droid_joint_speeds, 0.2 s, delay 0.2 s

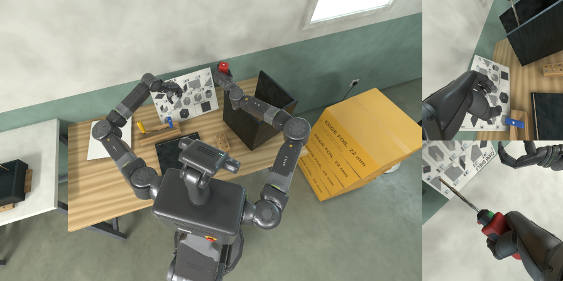R joints 104 15 -105 80 2 -27 10, 681 71 1250, 100 -1 3, 1 100 -10, 0, tips 18 39 119, 21 52 122, 5 43 119, -11 46 119, -28 60 110. L joints 78 59 -64 90 82 -69 4, 551 320 1093, -1 -1 -100, -91 41 1, 40, tips 15 -19 125, 21 -74 126, 4 -74 125, -12 -75 121, -27 -77 109. Torso joints 359. Base. Camera -196 -99 2033, 49 14 -86, 26 -97 -2

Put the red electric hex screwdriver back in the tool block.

[0.00, 0.00, 0.00, -0.01, 0.00, 0.01, 0.00, 1.00, 0.000, 0.000, 0.000, 0.000, 0.000, 0.000, 0.000, 0.000, 0.000, -0.006, 0.005, 0.002, 0.000, 0.000, 0.000, 0.00, -0.01, -0.01, 0.00, -0.02, 0.00, 0.01, 0.59, 0.000, 0.000, 0.000, 0.000, 0.000, 0.000, 0.000, 0.000, 0.000, 0.000, 0.000, 0.000, 0.000, 0.000, 0.000, 0.000, 0.002, 0.044, 0.61]
